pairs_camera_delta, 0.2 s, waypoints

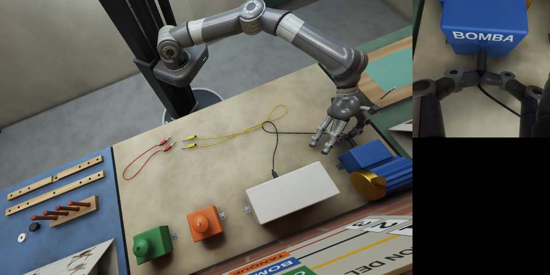R 535 3 696, 32 86 39, -93 36 -1, 3, tips 0 -15 155, 30 118 163, 0 12 159, -30 121 160. Base. Camera 761, -16 -39 -91

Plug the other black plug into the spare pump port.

position x=+3 y=+14 z=-6 rotation rx=-0.4 ry=-0.2 rz=+0.2 grip=-3 thumb thumb_x=+0 thumb_y=+3 thumb_z=+0 index index_x=+0 index_y=-7 index_z=+5 middle middle_x=+0 middle_y=-9 middle_z=-3 ring ring_x=+0 ring_y=-8 ring_z=+6 | base forward=+0 left=+0 turn_left=+0.0
